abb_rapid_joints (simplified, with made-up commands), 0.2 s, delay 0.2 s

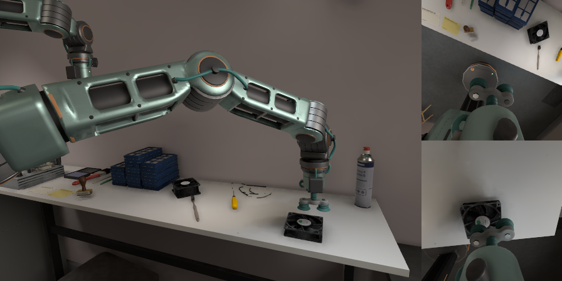R joints 112 41 -37 48 -36 -54 -19, 500 -724 814, -1 -2 -100, 0 -100 2, 40. L joints 150 -14 49 72 52 -72 -1, 498 -57 1122, 0 0 -100, 0 -100 0, 40. Torso joints 573. Camera -164 -636 1125, 95 26 -19, 26 -96 -4
T_ROB_R: MoveAbsJ [111.9,40.8,-37.4,48.0,-36.3,-53.6,-18.8], v10, fine, tool0;
T_ROB_R: g_MoveTo 40.0;
T_ROB_L: MoveAbsJ [149.8,-13.8,49.2,71.6,51.6,-71.7,-1.0], v10, fine, tool0;
T_ROB_L: g_MoveTo 40.0;
Set_torso [573.3];

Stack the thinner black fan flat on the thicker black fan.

T_ROB_R: MoveAbsJ [105.8,42.0,-33.9,45.6,-34.9,-51.0,-19.2], v150, fine, tool0;
T_ROB_R: g_MoveTo 0.0;
T_ROB_L: MoveAbsJ [149.8,-13.7,49.2,71.7,51.6,-71.6,-1.0], v10, fine, tool0;
